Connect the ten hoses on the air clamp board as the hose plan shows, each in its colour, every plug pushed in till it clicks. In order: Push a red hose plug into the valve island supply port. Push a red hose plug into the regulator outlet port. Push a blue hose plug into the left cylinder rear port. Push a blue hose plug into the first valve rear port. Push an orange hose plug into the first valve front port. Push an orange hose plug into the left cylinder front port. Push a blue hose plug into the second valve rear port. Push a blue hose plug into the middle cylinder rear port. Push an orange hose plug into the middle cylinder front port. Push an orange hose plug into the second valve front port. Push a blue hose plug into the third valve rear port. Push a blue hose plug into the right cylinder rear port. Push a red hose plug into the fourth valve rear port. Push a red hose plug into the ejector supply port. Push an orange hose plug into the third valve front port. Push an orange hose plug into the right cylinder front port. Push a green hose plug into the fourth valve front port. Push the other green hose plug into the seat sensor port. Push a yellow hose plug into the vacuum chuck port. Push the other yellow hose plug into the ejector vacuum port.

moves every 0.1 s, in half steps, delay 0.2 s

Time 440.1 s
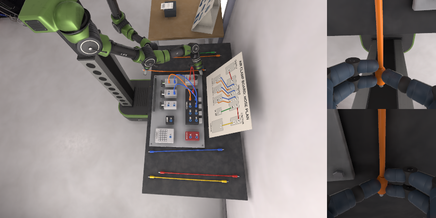C569 R545793438535593513496488599004t500491628i512512631m488512632e447715417 L430789445472596510479505402004t500509628i512488631m488487632e387735516

R503418502556528492500 L525482567492512458500
R504408505562530492500 L527482571491512456500t500491495i500508495m500510494
R500396507563530490500m500490494 L528478572494514452500t500490494i500509495m500511494
R495388506566528490500t500510495i500491495m500489494 L530476573495512451500t500489493i500510494m500512493
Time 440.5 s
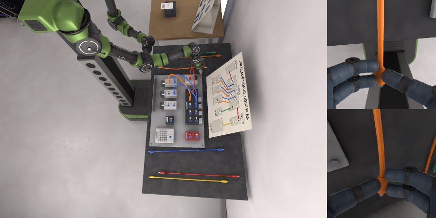C569 R546781439542585532510460591004t500490628i512512631m488512632e442720411 L435787455493600506474504403004t500509628i512488631m488487632e377732523

R487376507566526490500t500511493i500490494m500488493 L531470574498512450500
R481366505566526490500i500489494 L531466574499510449500
R471356505564526491500 L531460574503510447500
R464352505565524494500t500511493 L531456574506510446500
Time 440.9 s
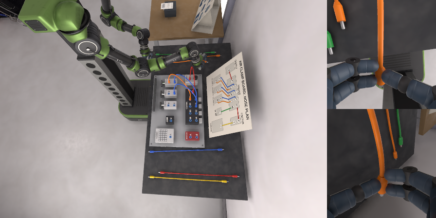C569 R545762441553567552520431569004t500491628i512512631m488512632e436725405 L440783466520598503470509405004t500509628i512488631m488487632e363726529

R452352504562522497500 L530452576508508446500
R444352505560522501500 L530450576510506447500
R435360503556520502500 L528450572512504449500
R430370502549518505500 L525452569514502453500
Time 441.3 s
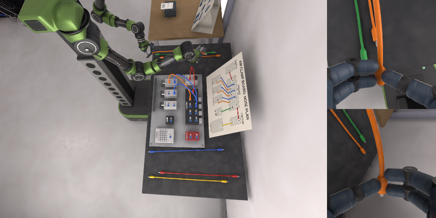C569 R539738442562546564525411539004t500491628i512512631m488512632e429728401 L446775478547588504469521407004t500509628i512488631m488487632e348718530

R433390502542516507500 L519458560514500458500
R440412502531512509500 L514464551514498465500
R459444501521508506500 L509476534510498477500
Lt500492496i500507496m500509495
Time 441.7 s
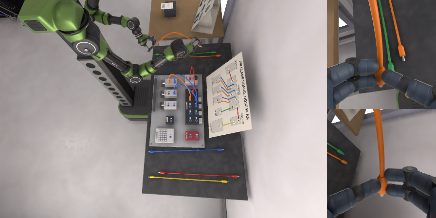C569 R528718442568531566532406512004t500491628i512512631m488512632e424730399 L451767489568573510476535409004t500509628i512488631m488487632e336710525

Rt500510494i500490494m500489493
R497496500502500501500t500508496i500492496m500491495
Lt500492495m500510494
hold
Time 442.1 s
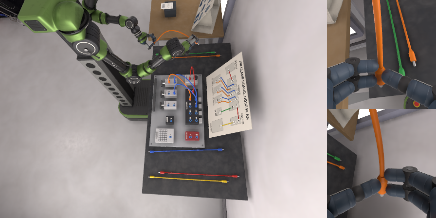C569 R526715443568530567533406509004t500491628i512512631m488512632e423731399 L451766491570571511477537410004t500509628i512488631m488487632e334709523

hold
B500498500
B500491500
B499480500
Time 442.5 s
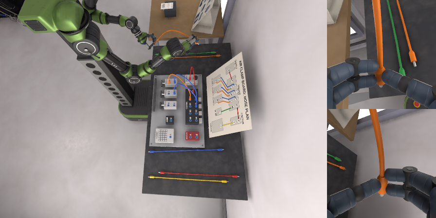C569 R526715442568530567533406509004t500491628i512512631m488512632e423731399 L451766491570571511477537410004t500509628i512488631m488487632e334709523

B498469500
B498460500
B498451500
B498443500
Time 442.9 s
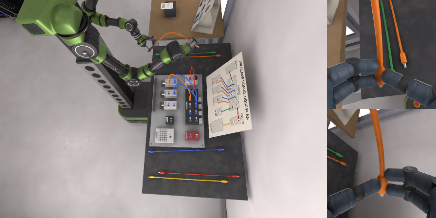C569 R525715432568530567533406509004t500491628i512512631m488512632e422731387 L450767480570571511477537410004t500509628i512488631m488487632e333709513

B497437500
B497433500
B497430499
B497429499
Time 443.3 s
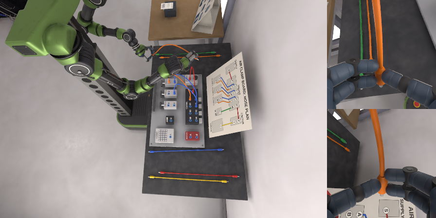C569 R522715403568530567533406509004t500491628i512512631m488512632e420731362 L448766451570571511477537410004t500509628i512488631m488487632e331709488

B497429500
B497431500
B497435500
B497441500
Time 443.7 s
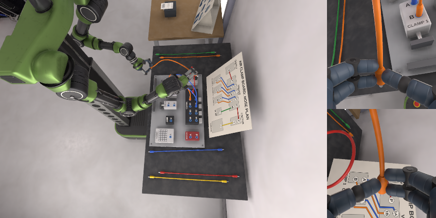C569 R520715377568530567533406509004t500491628i512512631m488512632e417731334 L445766425570571512477537410004t500509628i512488631m488487632e328709458

B497447500
B498455500
B498464500
B499474500
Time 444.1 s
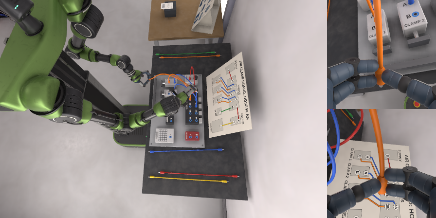C569 R518715354568530567533406508004t500491628i512512631m488512632e415731311 L443766403570570512477537410004t500509628i512488631m488487632e326709436

B499485500
hold
hold
hold
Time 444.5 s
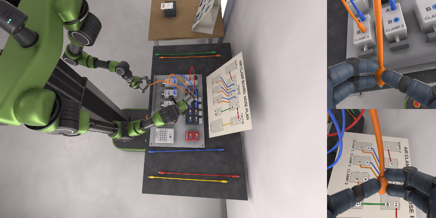C569 R517715347568530567533406508004t500491628i512512631m488512632e414731304 L442766395570570512478537410004t500509628i512488631m488487632e325709428

hold
hold
hold
R506522489508504503500 L502506494498500499500
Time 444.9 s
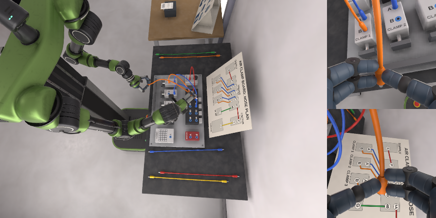C569 R517715348568530567533406509004t500491628i512512631m488512632e414731304 L442766397570571511477537410004t500509628i512488631m488487632e325709429

R514546485514510508500 L509516492495502496500
R521582479523516515500 L518526486492502491500
R525604474533522520500 L527530481487504487500
R522622471540528523500 L537532475485504483500
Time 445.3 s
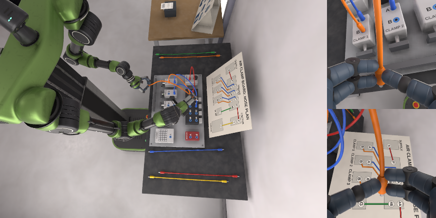C569 R519723346570528565538407499004t500491628i512512631m488512632e412731303 L444769395572569509478535409004t500509628i512488631m488487632e326709428

R516628472548534526500t500508495i500491495m500490494 L543528473483504479500
R507624480551536529500t500510494i500490494m500489493 L549522472483504477500
R500616487551536532500t500511493i500489494m500488493 L553514473481504475500
R493600500553534533500i500489493m500487492 L559506475482502474500
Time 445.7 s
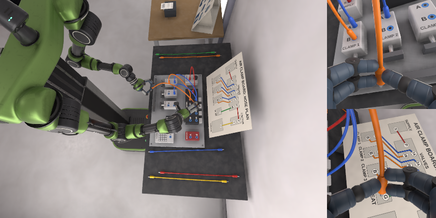C569 R523743342577523559548418469004t500491628i512512631m488512632e405734301 L451773390579561501479529407004t500509628i512488631m488487632e328713424

R490590507553532536500t500508495i500492495m500490494 L563498477482500471500
R485578519553530536500 L566490480482498471500
R483568529553528536500 L567484481483498469500
R478558541554524538500 L568480484483496469500
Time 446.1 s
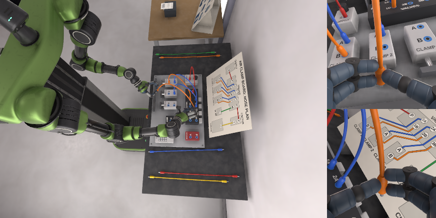C569 R522756343582523552553438443004t500491628i512512631m488512632e399735301 L460773387586550496482523404004t500509628i512488631m488487632e334718421

R476550552554520538500 L567480485483496469500
R475540556549514535500 L563482487486496472500
R478534556543510530500 L554488491488496476500
R480530545533506523500 L540498493492496481500
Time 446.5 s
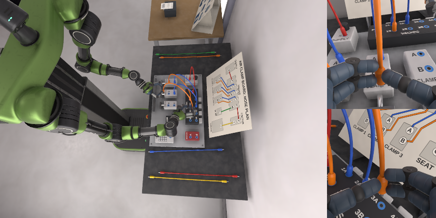C569 R519764350583525549555469422004t500491628i512512631m488512632e396735302 L472770385593535494488517402004t500509628i512488631m488487632e340722420

R486526535522502517500 L527506498494496488500
R490518520513502510500 L513508500
R496510509 L506506499
L500502500
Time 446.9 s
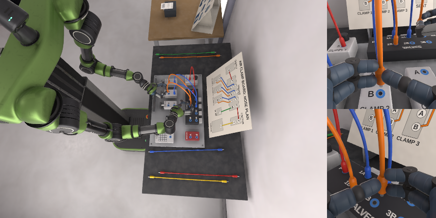C569 R516769356582527551555487418004t500491628i512512631m488512632e396735302 L477770384596527495491514401004t500509628i512488631m488487632e345725419

hold
hold
R497498500
hold
hold
L497498500
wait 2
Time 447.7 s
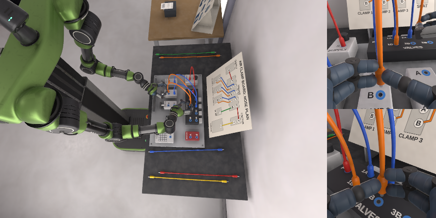C569 R516770357582527551555488417004t500491628i512512631m488512632e396735302 L478770384596527495491514401004t500509628i512488631m488487632e345725419

R499504502501498498500 L497502500
R499508502 L497508500498500499500
R499514504502498497500 L499514502
R498518506 L498518503
R498518506502500497500 L498518503
R498518506502500497500 L498516503499500502500
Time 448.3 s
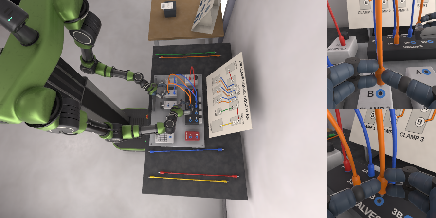C569 R516772357582526552556489418004t500491628i512512631m488512632e397735303 L478772384596527495491513401004t500509628i512488631m488487632e346725419

R498516503 L499514502
R498516503 L500514500
R497514500 L498514499
R497512500 L497514500
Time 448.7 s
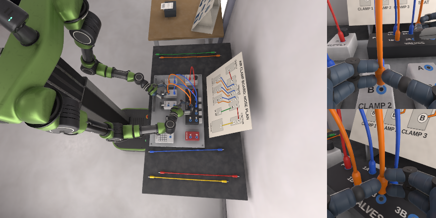C569 R516774358582524552555489418004t500491628i512512631m488512632e398735303 L478775385596527495491513401004t500509628i512488631m488487632e346726418

R498512499 L497512500
R498510499 L497510500
R498512499 L498512499
R498514499 L498514499
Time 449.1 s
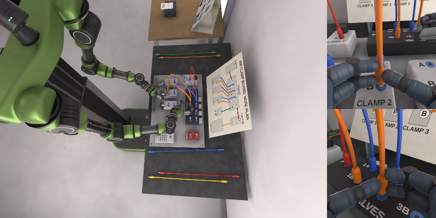C569 R516776358582524552555489418004t500491628i512512631m488512632e399735303 L478777385596527495491513401004t500509628i512488631m488487632e347726418

R498516499t500509495i500491495m500489494 L498516499i500508495
R498516499t500510494i500490494m500488493 L500516500t500490494i500509495m500511493
R498518499t500511493i500489493m500487492 L499518502t500489493i500510494m500512493
R498520499 L499520502i500511494
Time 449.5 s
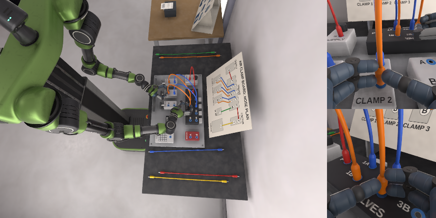C569 R516778358582524552555489418004t500491628i512512631m488512632e400734303 L478778385596527495491513401004t500509628i512488631m488487632e348726418

R500522500 L499522502
R500524500 L500522500m500513492
R500520500
hold
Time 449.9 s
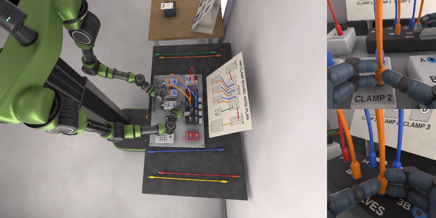C569 R516779358582523552555489418004t500491628i512512631m488512632e401734303 L478780385596526495491513401004t500508628i512488631m488487632e349727417

hold
hold
R498506499 L497504500
R497496500 L497494500
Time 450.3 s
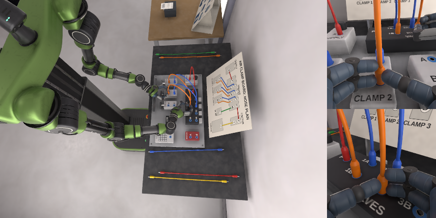C569 R516779358582523552555488418004t500491628i512512631m488512632e401734303 L478780385596526495491513401004t500508628i512487631m488487632e349727417

R497494500 L498492499
hold
hold
Rt500508496i500491495m500490494 Lt500490494i500510494m500512493
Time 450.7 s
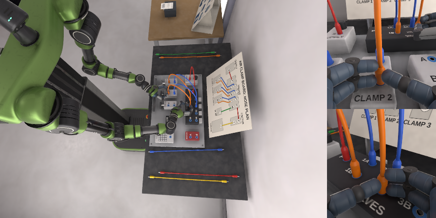C569 R516779358582525552555489418004t500491628i512512631m488512632e399735303 L478780385596528495491513401004t500508628i512488631m488487632e348727418

R498494499 Lt500489492i500511493m500513492
Rt500509494i500490494m500489493
R498496499t500511493i500489493m500487492 L497500500t500489493
R497500500 L497508500
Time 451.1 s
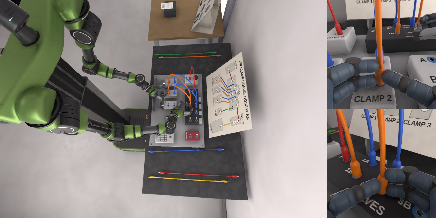C569 R516779358582524552556489418004t500491628i512512631m488512632e399735303 L478779385596527495491513401003t500508627i512488631m488487632e348726418

R497502500 L497514500
hold
L497512500
L497506500
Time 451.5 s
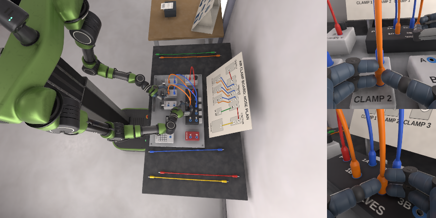C569 R516779358582524552555489418004t500491628i512512631m488512632e400734303 L478780384596527495491513401003t500508627i512488631m488487632e348726418

R500504500t500510494i500490494m500488493 L497504500t500491494i500509494m500512493
Rt500502497i500496496m500495495 L497502500t500498498i500503497m500505496
Rt500492501i500504499m500504498 Lt500508501i500496498m500497497
Rt500488502i500508499m500508498 Lt500513502i500492499m500493498
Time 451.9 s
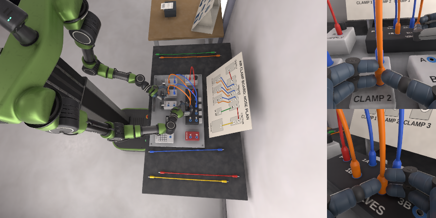C569 R516779358582524552555489418004t500491628i512512631m488512632e400734303 L478780384596527495491513401003t500508627i512488631m488487632e348727418

R497502500t500488503i500508500m500509500 Lt500513503i500492500m500492499
Rt500493501m500505500 Lt500507502i500495501m500495501
Rt500498500i500502500
hold
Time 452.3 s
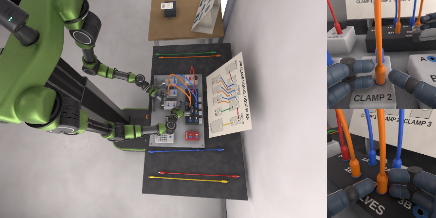C569 R516780358582524552555489418023t500479629i512519630m488519630e400734303 L478780385596527495491513401023t500521629i512481630m488481630e348727418

R488496493502500501500 L490496497502502497500
R469490481502500504500 L474488495506506495500t500499500
R447482470506500509500 L460480487516514489500
R429472461508500516500 L455472476527522485500
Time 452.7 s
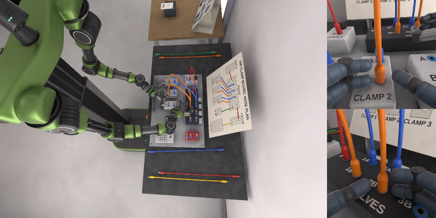C569 R515779357582525552556490417024t500478629i512520630m488520630e399735303 L477780384596526494491514401024t500521630i512480631m488480631e347726418

R419466461507500523500 L460466464536532480500
R415462463508498529500 L470466457542538474500
R417462467509498532500 L479468451546542472500
R417462470507498533500 L486474449549544472500
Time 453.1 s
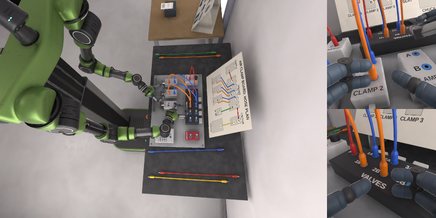C569 R502774351578533553556500417024t500478629i512520630m488520630e386736301 L470774378597517482477535409023t500521630i512480631m488480631e343723420

R419464474506498535500 L490476447549546472500
R418464475503498535500 L494482448548548474500
R420466476502500537500 L499486449548548474500
R420466476501500538500 L505490451548548474500
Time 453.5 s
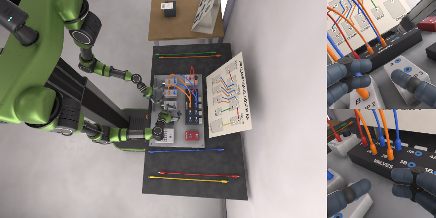C569 R490769347571544555556512418024t500478629i512520630m488520630e375736301 L468771371593511464465558427023t500521630i512480631m488480631e344724421

R423468476498498539500 L510492450548548474500
R423470476495498539500 L518494451549548475500
R424472475494498541500 L525492451548546476500
R423474472490500543500 L532490451547546475500
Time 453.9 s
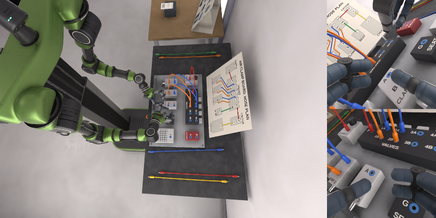C569 R478765343560558555553523418024t500478629i512520630m488520630e367735301 L469769362582510444459580455023t500521630i512480631m488480631e350727420

R425476470487500543500 L539486449547546475500
R429478468486500542500 L548480446545546474500
R437482467485500539500 L552474444541544476500
R449486468486500535500 L554470446533538480500
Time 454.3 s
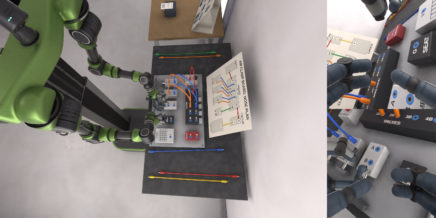C569 R465761338545573551546530417024t500478629i512520630m488520630e363734302 L475767354567516428465593488023t500521630i512480631m488480631e361731418

R464492475487500527500 L544472456525530484500
R479494484 L527480471
hold
hold
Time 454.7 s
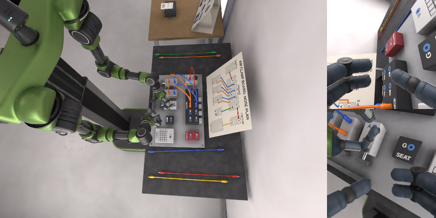C569 R459760334532583545541531414024t500478629i512520630m488520630e363734303 L482763346555522420474596508023t500521630i512480631m488480631e374735416

hold
hold
R497500500
hold
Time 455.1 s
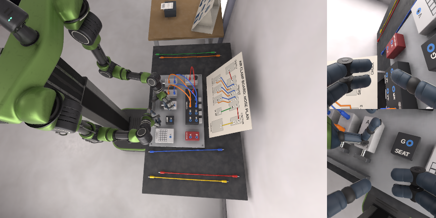C569 R458760333531584545541531414024t500478629i512520630m488520630e364734303 L483763345555523419474596510023t500521630i512480631m488480631e375735415

hold
L500498500
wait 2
L499500502 B500498500
B501491500
B501480500
B502469500
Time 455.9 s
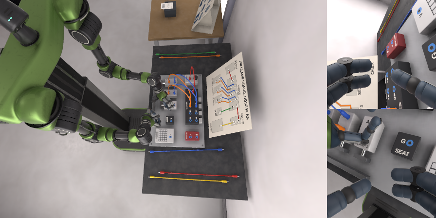C569 R458760333531584545541531414024t500478629i512520630m488520630e364734302 L483763345555522419474596509023t500521630i512480631m488480631e375735414

B503458500
B504449500
B504441500
B504436500
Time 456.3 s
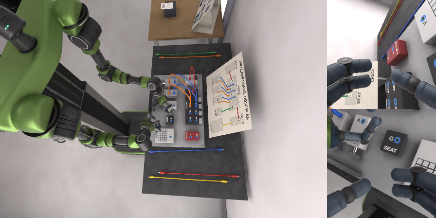C569 R458760320531584545541530414024t500478629i512520630m488520630e364734286 L483763332555522419474596509023t500521630i512480631m488480631e375735398

B505433500
B505433499
B505433499
B504436500
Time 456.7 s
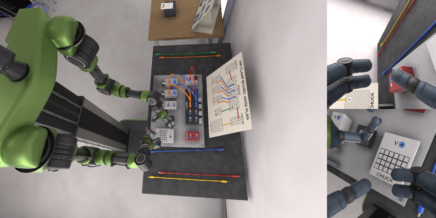C569 R459760293531584545541531414024t500478629i512520630m488520630e364734259 L484763305555523419474596509023t500521630i512480631m488480631e376735371

B504441500
B504448500
B503457500
B502467500
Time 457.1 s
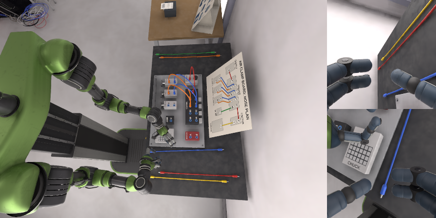C569 R459760266531584545541531414024t500478629i512520630m488520630e365734234 L484763278555523419474596510023t500521630i512480631m488480631e376735347

B501478500
B501489500
hold
hold
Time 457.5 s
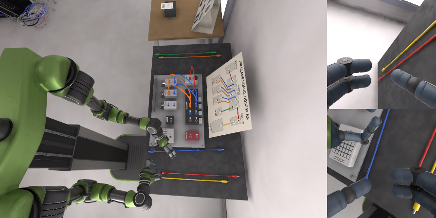C569 R459760254531584545541531414024t500478629i512520630m488520630e365734224 L484763266555523419474596510023t500521630i512480631m488480631e376735336

hold
hold
hold
R496504505496502505500 L521510499511502496500
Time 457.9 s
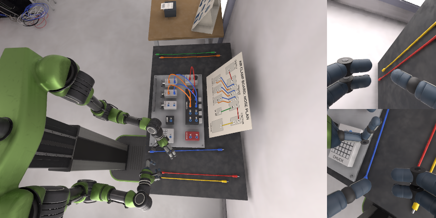C569 R459760255531584545541531414024t500478629i512520630m488520630e365734224 L484763267555522419474596509023t500521630i512480631m488480631e376735337

R496508515493502510500 L546522505522506491500
R495514529488504516500 L581536512535510487500
R495522536485504523500 L606544516547514485500
R493528542481506528500 L624546519559516485500
